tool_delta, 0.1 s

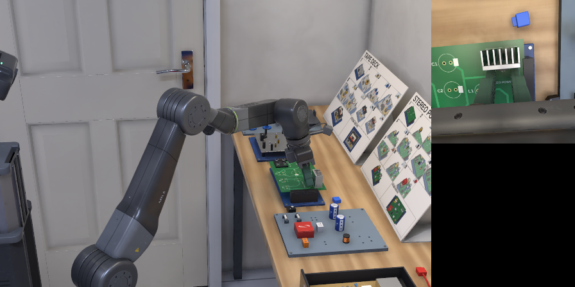R 265 867 1620, 26 97 3, 10 0 -99, 20. Base. Camera 1728, 0 42 91, 100 1 0

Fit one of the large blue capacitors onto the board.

R506499478500501500500 B500500500
